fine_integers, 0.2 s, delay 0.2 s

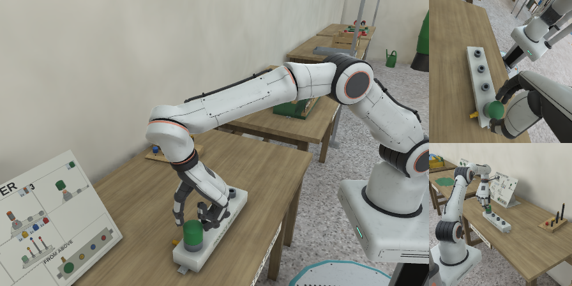R 661 180 131, 28 9 -96, -91 -29 -30, 50, tips 21 31 177, 34 102 178, 9 102 178, -14 57 93, -30 55 85. Base. Camera 586 794 697, 3 -88 -48, -100 -4 1
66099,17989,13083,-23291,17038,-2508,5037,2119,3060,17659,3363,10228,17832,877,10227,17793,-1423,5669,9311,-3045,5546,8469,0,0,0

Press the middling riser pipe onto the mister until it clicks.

66099,18043,20338,-23306,17056,-2504,3055,2138,3892,17668,3369,9080,17840,876,9116,17799,-1428,5683,9341,-3001,5551,8483,-5,-2,0
